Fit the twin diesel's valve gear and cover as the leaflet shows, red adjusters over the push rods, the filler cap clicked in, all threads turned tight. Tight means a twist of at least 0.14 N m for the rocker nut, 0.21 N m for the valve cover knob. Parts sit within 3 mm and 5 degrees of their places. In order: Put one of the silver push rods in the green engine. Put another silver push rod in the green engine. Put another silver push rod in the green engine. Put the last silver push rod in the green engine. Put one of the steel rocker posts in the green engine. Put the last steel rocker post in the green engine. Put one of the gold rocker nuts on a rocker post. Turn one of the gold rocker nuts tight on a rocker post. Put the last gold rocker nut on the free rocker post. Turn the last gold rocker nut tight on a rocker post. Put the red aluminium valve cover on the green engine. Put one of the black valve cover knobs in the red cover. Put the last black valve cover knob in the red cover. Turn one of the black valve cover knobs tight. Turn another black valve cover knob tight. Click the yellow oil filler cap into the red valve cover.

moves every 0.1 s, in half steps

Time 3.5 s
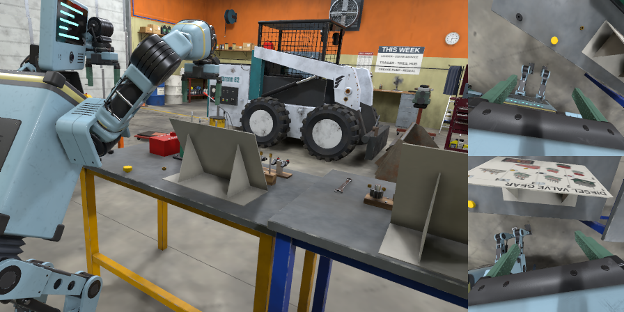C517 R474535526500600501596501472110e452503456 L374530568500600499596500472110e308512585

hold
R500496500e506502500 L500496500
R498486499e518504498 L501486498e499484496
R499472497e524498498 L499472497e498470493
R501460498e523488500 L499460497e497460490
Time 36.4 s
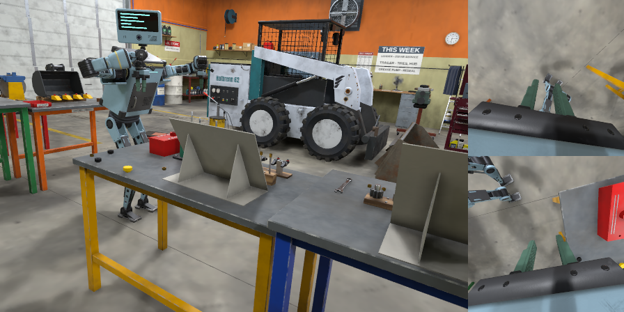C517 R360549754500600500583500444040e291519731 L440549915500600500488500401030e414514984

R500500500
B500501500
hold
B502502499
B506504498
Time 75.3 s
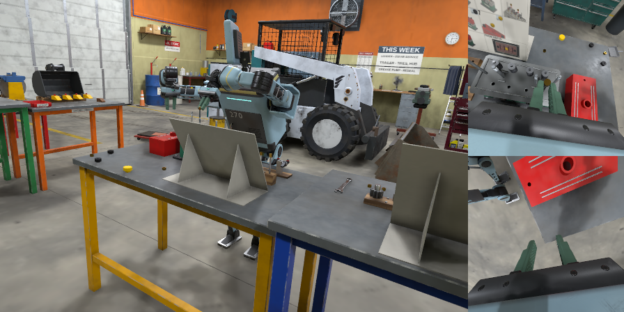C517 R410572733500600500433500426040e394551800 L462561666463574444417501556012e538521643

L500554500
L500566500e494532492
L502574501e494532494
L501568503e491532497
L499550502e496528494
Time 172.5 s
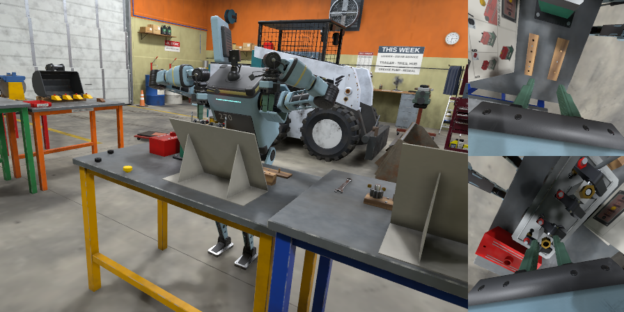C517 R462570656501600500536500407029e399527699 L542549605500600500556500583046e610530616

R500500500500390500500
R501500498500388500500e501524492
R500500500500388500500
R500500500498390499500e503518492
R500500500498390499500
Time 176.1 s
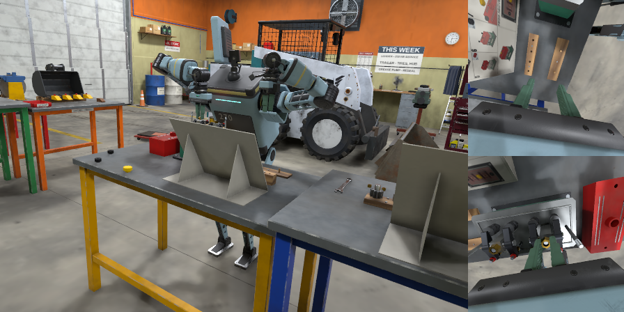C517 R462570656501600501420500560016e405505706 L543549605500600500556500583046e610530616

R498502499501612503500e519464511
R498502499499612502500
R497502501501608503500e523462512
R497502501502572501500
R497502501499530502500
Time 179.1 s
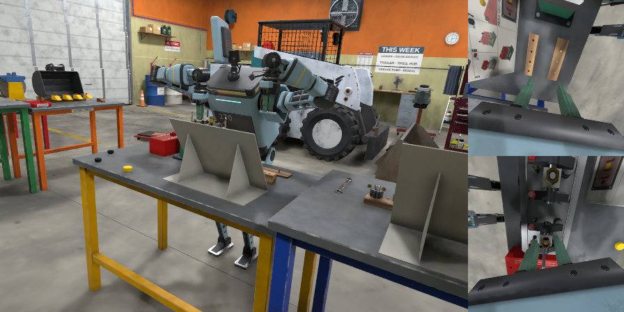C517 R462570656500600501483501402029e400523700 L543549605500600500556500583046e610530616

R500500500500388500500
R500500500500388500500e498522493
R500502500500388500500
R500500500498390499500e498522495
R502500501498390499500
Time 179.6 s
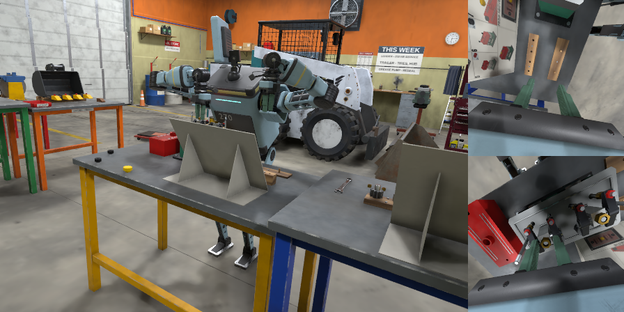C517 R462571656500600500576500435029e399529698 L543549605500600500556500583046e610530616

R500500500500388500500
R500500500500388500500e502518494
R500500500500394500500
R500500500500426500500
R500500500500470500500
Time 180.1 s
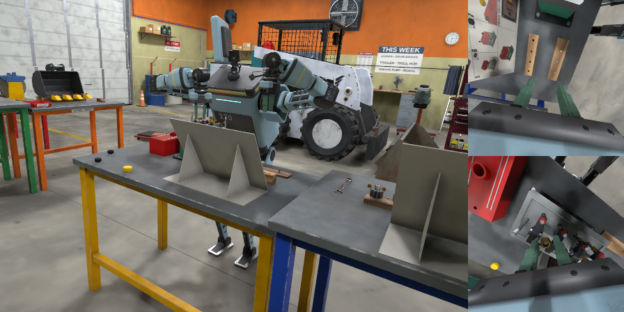C517 R462570656500600501597500523029e400535697 L543549605500600500556500583046e610530616

R500500500
hold
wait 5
R500502500500500500471
hold
hold
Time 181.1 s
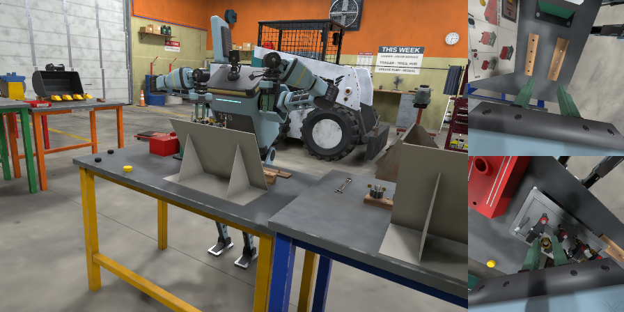C517 R462571656500600500597500525018e400535697 L543549605500600500556500583046e610530616

hold
R500500500500516500500e497478508 Le498500499
R500500500500560500500e500456513
R499500502500596500500
R499500502500608500500e500468511
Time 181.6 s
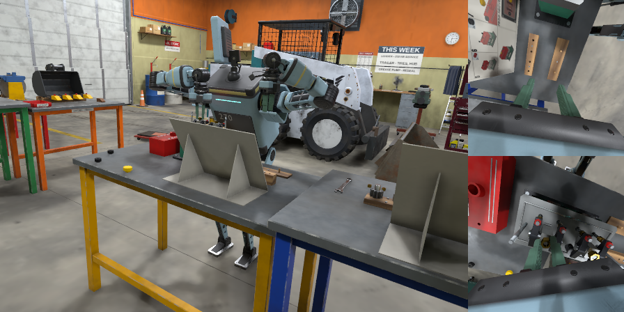C517 R462571656500600500599500486017e399529699 L543549605500600500556500583046e610530616

R500500500502610501500
R500500500502612501500
R500500500500612500500e501476509
R500500500500612500500
R499500502502610501500e506474506
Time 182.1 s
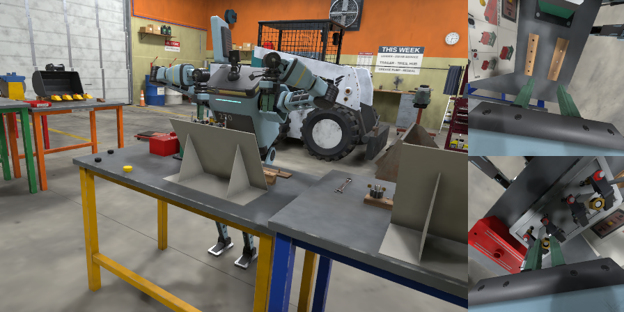C517 R462571656501600500538500407016e400522701 L543549605500600500556500583046e610530616

R497500501502608501500
R497500501502606501500
R497500501501608503500
R499500502501610503500
R499500502502612501500
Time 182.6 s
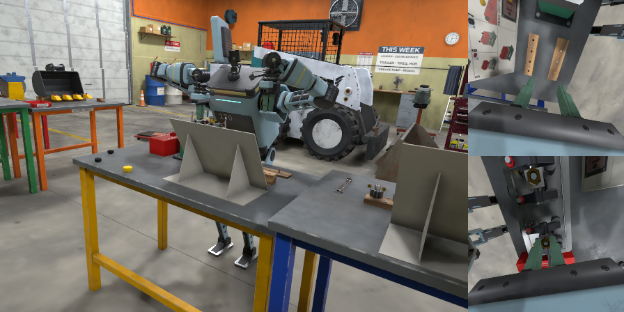C517 R462571656500600500441500419016e401516703 L543549605500600500556500583046e610530616

R499500502502612501500e509468510
R499500502502612501500
R499500502502610501500
R499500502502610501500e513466511
R499500502502612501500
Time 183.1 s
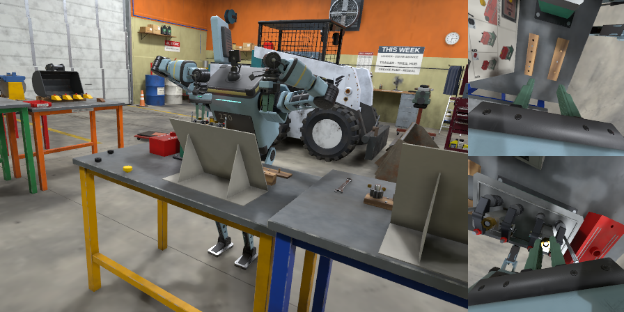C517 R462571656500600500400500510016e404508705 L542549605500600500556500583046e610530616

R499500502502612501500
R499500502502610501500e517464512
R499500502502612501500
R499500502502612501500e523462514
R499500502502610501500
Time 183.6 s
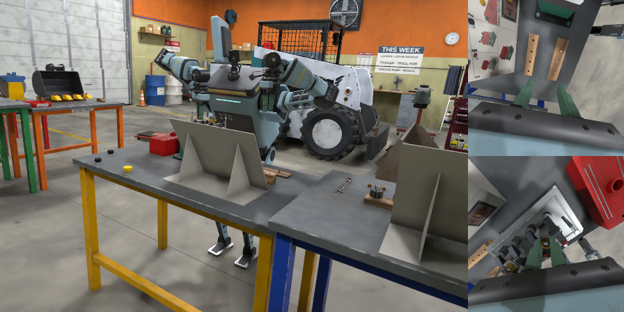C517 R462571656501600500459500591016e409499708 L543549605500600500556500583046e610530616

R499500502502596501500
R497500501502556501500
hold
hold
R499500502500500500513
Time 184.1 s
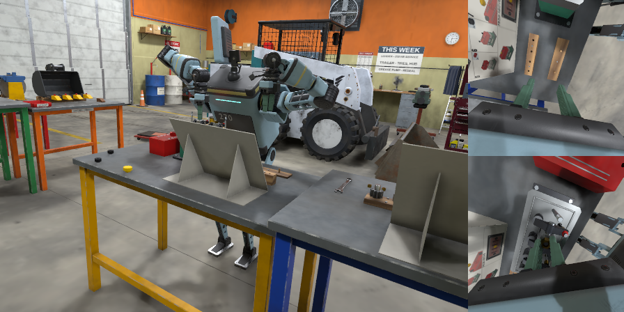C517 R462571656501600500503500600016e411495710 L543549605500600500556500583046e610530616

hold
hold
hold
R500500500502498501500
R500500500502466501500e479530486
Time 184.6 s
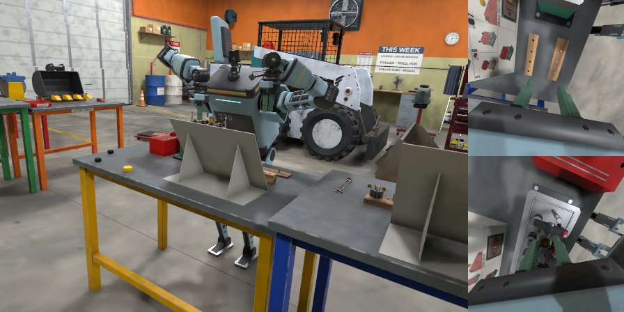C517 R462571656501600501503499600029e411495710 L543549605500600500556500583046e610530616

R500500500500422500500e459564477
R499502497498396499500
R500502500498390499500
R502498501500388500500
R500500500500388500500e489532488
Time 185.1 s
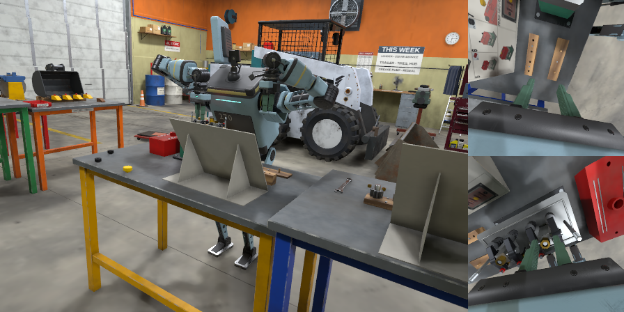C517 R462571656500600501424500564029e403509705 L543549605500600500556500583046e610530616

R501500498500390500500
R500500500500390500500
R500500500500390500500e493528489
R500500500500390500500
R500500500500390500500e494524492
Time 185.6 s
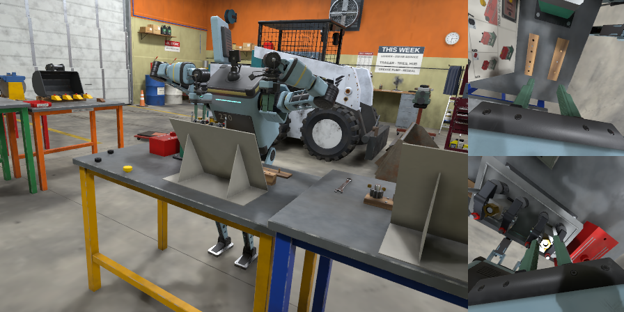C517 R462571656500600501406500467029e401517702 L543549605500600500556500583046e610530616

R500502500500392500500e498514495
R500500500500392500500e497512497
R500500500500390500500
R500500500500388500500e496524492
R500500500500390500500
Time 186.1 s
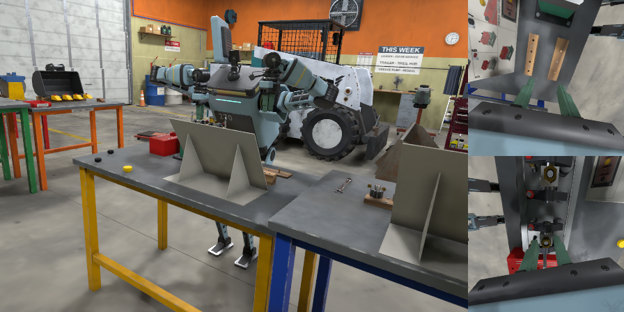C517 R462571656500600501479501402029e400523701 L543549605500600500556500583046e610530616

R500500500500390500500e498522493
R502502501501388498500
R503500499500388500500
R501500498498388499500e500518494
R500500500500390500500
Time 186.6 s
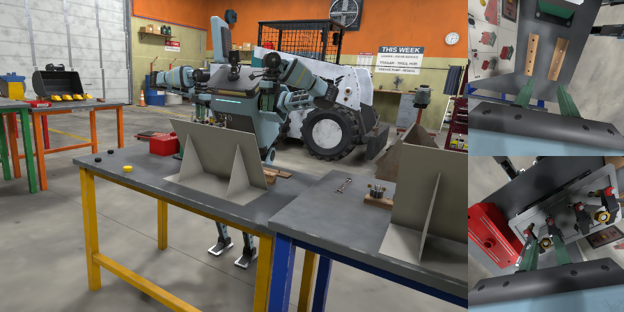C517 R462571656500600500574500432029e399529698 L543549605500600500556500583046e610530616

R500500500500390500500
R500502500500388500500
R500500500498390499500e499518496
R500500500500418500500
R500500500500462500500
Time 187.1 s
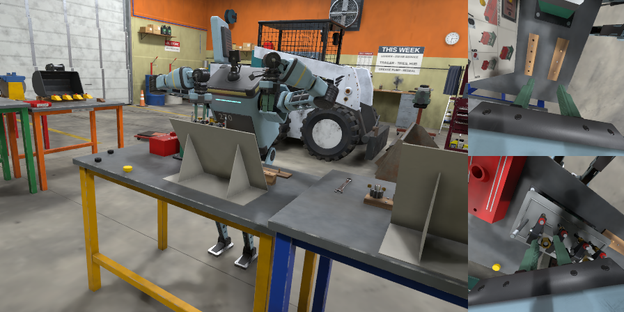C517 R462571656500600500598500521029e400534697 L543549605500600500556500583046e610530616

R500500500
hold
R500500500500502500471
hold
R500500500500500500500
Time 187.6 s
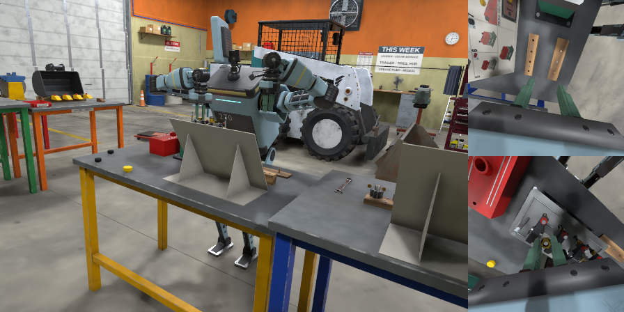C517 R462571656500600500597500525018e400535697 L543549605500600500556500583046e610530616

hold
hold
R500500500500528500500e499472510
R500500500500574500500e499452515
R500500500500602500500
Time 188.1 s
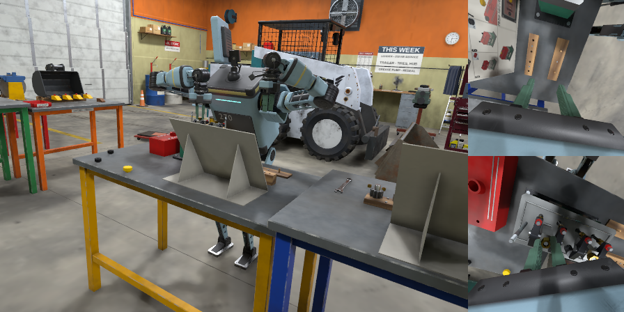C517 R462571656500600500599500490017e399530699 L543549605500600500556500583046e610530616

R500500500500610500500e501472509
R500500500502610501500
R500500500502610501500
R500500500500612500500e504474508
R500500500500612500500
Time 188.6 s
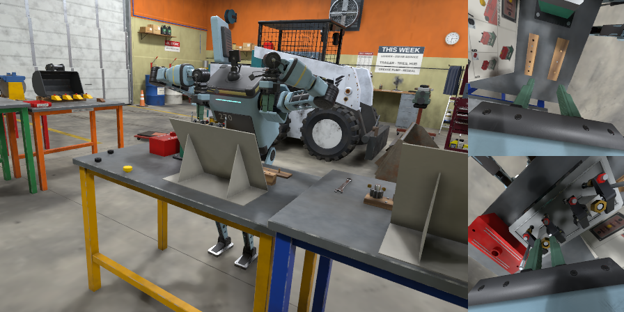C517 R462571656500600500542500409016e400523700 L543549605500600500556500583046e610530616

R499500502500610500500
R499500502500608500500
R499500502502608501500
R499500502502610501500
R499500502502610501500e508472507
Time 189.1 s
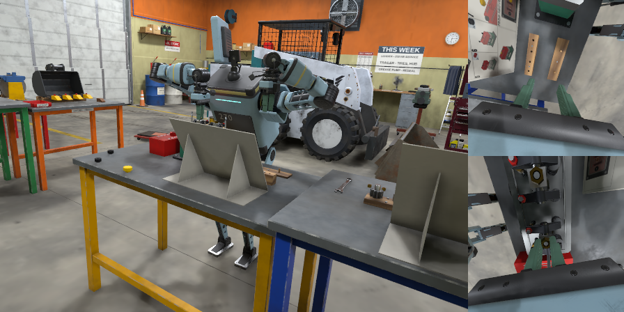C517 R462571656500600500444500417016e401518702 L543549605500600500556500583046e610530616

R499500502502612501500
R499502502502612501500e509468510
R499502502502612501500
R499502502502610501500e511468510
R499502502502610501500
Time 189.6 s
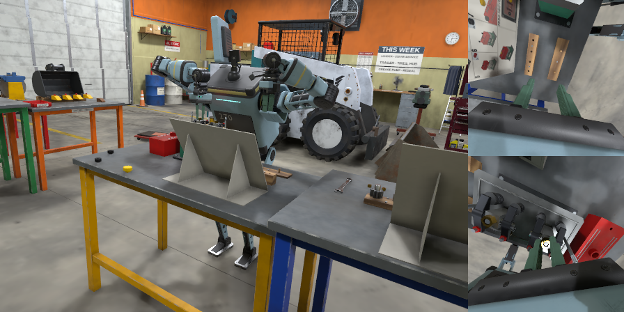C517 R462571656500600500400500506016e403509705 L543549605500600500556500583046e610530616

R499502502502610501500e514470509
R499502502502612501500
R499502502502612501500e517464512
R499502502502612501500
R499502502502612501500e523464512
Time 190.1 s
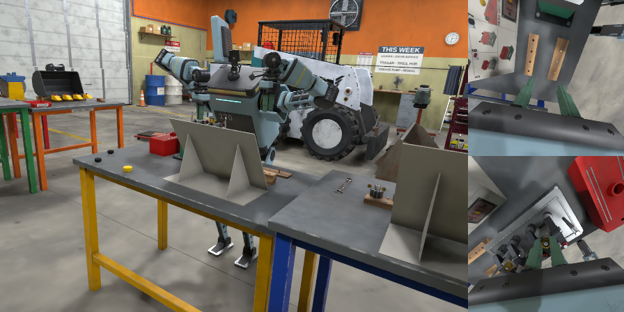C517 R462571656500600500455500589016e408501708 L543549605500600500556500583046e610530616

R497502501502610501500
R497502501502586501500
R497502501500542500500e513482507
hold
hold
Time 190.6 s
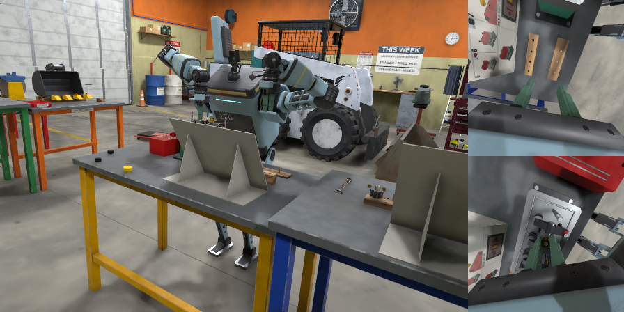C517 R462571656501600500503500600016e412495710 L543549605500600500556500583046e610530616

R497502501502500501500
hold
hold
R497502501500498500513
hold
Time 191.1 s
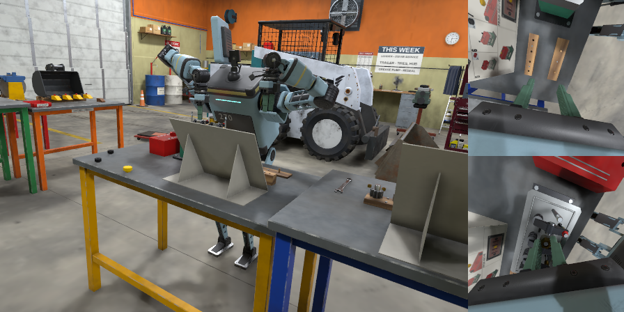C517 R462571656501600500503500600026e412495710 L543549605500600500556500583046e610530616

hold
hold
R502498501500474500500e481528489
R502498501500430500500e457566476
R498500499500400500500
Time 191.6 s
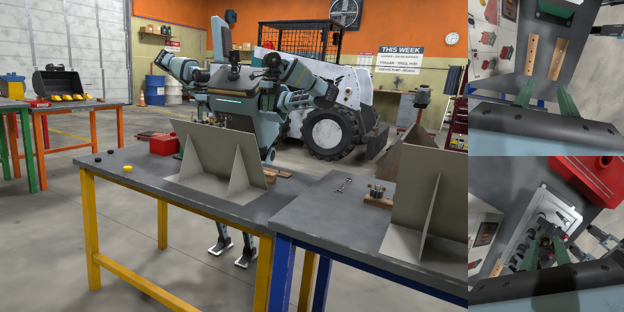C517 R462571656501600501469500595029e407501708 L543549605500600500556500583046e610530616

R499500497500392500500
R503498499500390500500
R502500501500388500500
R500500500500388500500e489530490
R500500500500390500500
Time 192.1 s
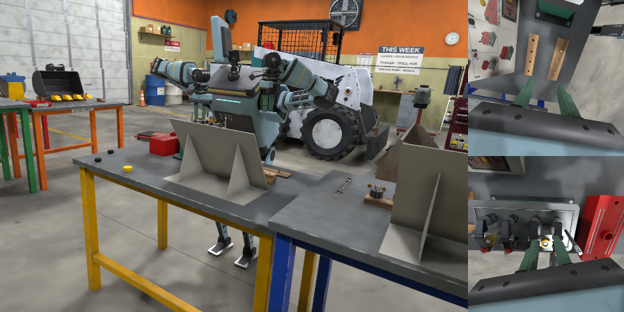C517 R462571656500600501403500522029e402512704 L542549605500600500556500583046e610530616

R500500500500390500500e493526491
R500502500501388498500
R500500500500390500500e494526492
R500500500500392500500e498516495
R502500501500392500500e499510496
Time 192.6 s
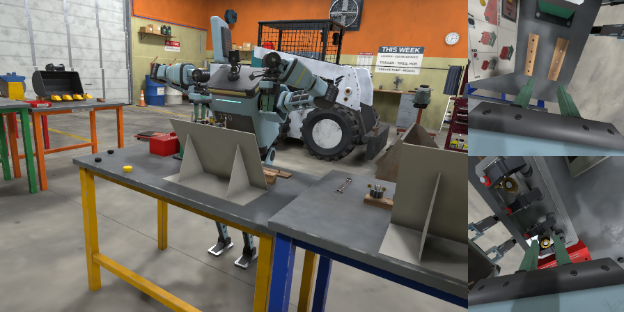C517 R462571656500600501431501428029e400519702 L543549605500600500556500583046e610530616

R503500499500392500500
R500500500500390500500e496520494
R500502500500390500500
R500500500498388499500
R500500500500388500500e496524494
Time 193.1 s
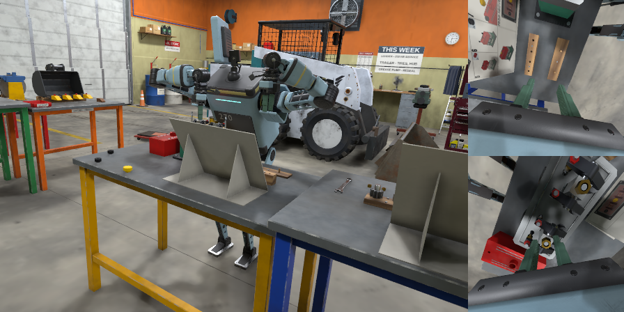C517 R462571656500600500526500403029e399526700 L543549605500600500556500583046e610530616

R500500500500388500500
R501500498500388500500
R500500500500390500500e498522495
R500500500500390500500
R500500500500388500500
